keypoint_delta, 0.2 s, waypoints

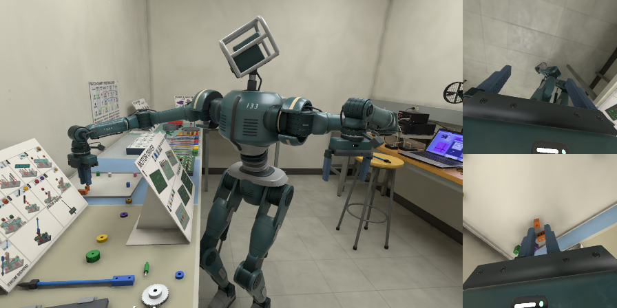R -596 450 987, 1 100 0, 95 -1 -31, 19. L 361 277 724, -1 100 1, -99 -1 -12, 110. Base. Camera 500, 1 29 96, 100 -5 0

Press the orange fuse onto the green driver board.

R499500503501500499501500499 L499499503501499499501499499 B498499499
